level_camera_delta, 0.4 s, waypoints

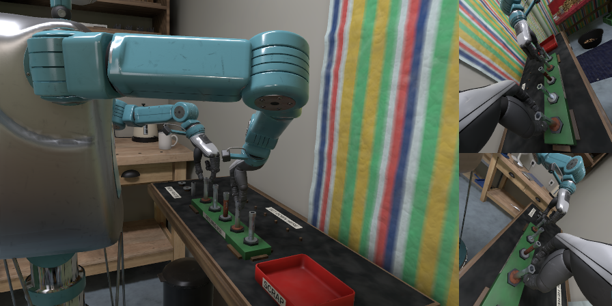R 36 307 847, 1 100 -1, -28 1 96, 13, tips 15 27 124, 15 67 126, 7 43 72. L -62 309 1050, 0 100 0, -82 0 57, 13, tips 15 -28 125, 15 -67 126, 7 -44 71. Base. Camera 422, 1 21 98, 100 -4 0

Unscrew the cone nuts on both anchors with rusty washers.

R499500499500550500499t500500500i500500499m500500501 L501499500500551500499t500501500i500500500m500500502 B500500500
